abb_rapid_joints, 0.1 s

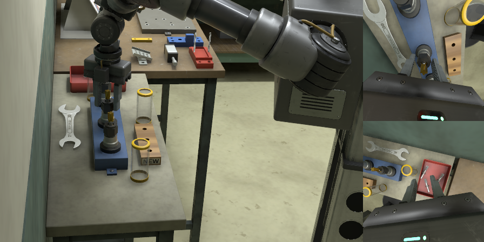R joints 110 35 -111 89 -56 12 103, 651 -220 179, 30 30 -90, 71 -71 0, 34. L joints 113 1 -127 88 -54 25 -104, 552 58 98, 0 0 -100, -98 19 0, 42. Torso joints 729. Base. Camera 210 1352 786, 10 -87 -48, -99 -15 7
T_ROB_R: MoveAbsJ [110.3,35.2,-110.5,89.0,-56.1,11.9,103.4], vmax, fine, tool0;
T_ROB_R: g_MoveTo 33.7;
T_ROB_L: MoveAbsJ [113.4,0.6,-127.2,87.5,-54.1,25.0,-103.7], vmax, fine, tool0;
T_ROB_L: g_MoveTo 42.4;
Set_torso [729.1];
Set_base [0.0,0.0,0.0];

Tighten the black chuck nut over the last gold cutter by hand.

T_ROB_L: MoveAbsJ [110.6,2.2,-121.7,86.3,-60.4,22.6,-76.2], vmax, fine, tool0;
